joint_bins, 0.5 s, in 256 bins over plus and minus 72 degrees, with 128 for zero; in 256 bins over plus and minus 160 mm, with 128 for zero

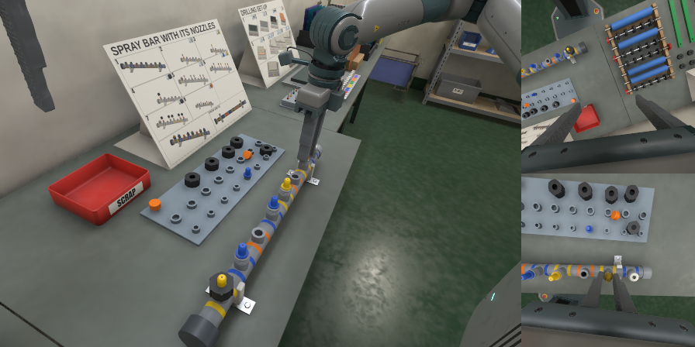R joints 120 54 -121 125 -80 75 58, 489 -289 99, 0 0 -100, 11 -99 0, 24. L joints 125 37 -103 92 -62 98 -126, 594 221 319, 0 0 -100, 0 100 0, 128. Torso joints 562. Base. Camera 243 244 470, 45 -65 -61, -77 -63 10

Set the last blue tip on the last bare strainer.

133 124 131 122 137 132 125 47 128 128 128 128 128 128 128 255 129 128 128 128
